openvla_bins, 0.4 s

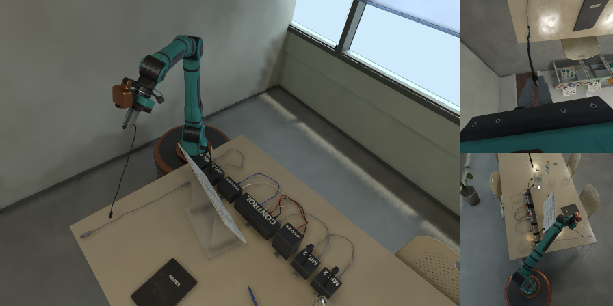R -383 -110 1073, -46 88 13, 78 47 -40, 11. Base. Camera 1929, 7 -70 -71

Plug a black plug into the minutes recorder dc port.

129 126 128 128 128 128 0 128 128 128
